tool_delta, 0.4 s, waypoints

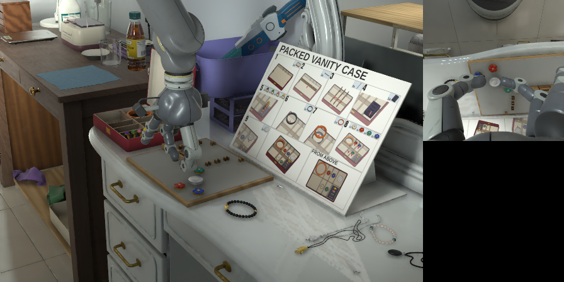R -61 541 1162, 0 100 0, -45 0 89, 27, tips 0 -26 158, 30 125 157, 0 24 160, -30 125 157. Camera 613, 1 39 92, 100 -2 0

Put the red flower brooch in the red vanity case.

R501499552t500499500i500499501m500500500r500499501
